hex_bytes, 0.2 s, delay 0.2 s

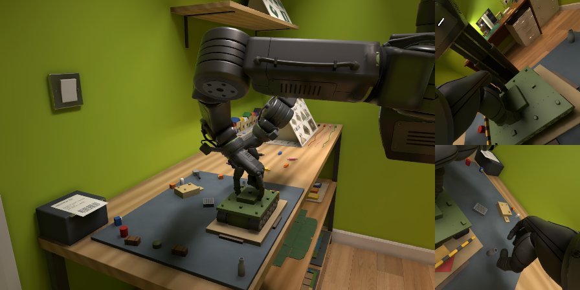R 75 329 883, 0 100 0, -98 0 21, 12, tips 14 22 90, 14 57 92, 5 36 63, -8 34 56, -18 33 50. L 77 334 718, 0 100 0, -89 0 45, 29, tips 12 -10 105, 12 -65 105, 5 -38 53, -9 -36 47, -18 -35 43. Base. Camera 411, 0 27 96, 100 2 0

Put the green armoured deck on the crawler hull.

7FA800801800800800D9E8008008008008008008008008008008008008008008008047FE80E800800800D3A800800800800800800800800800800800800800800800800800800
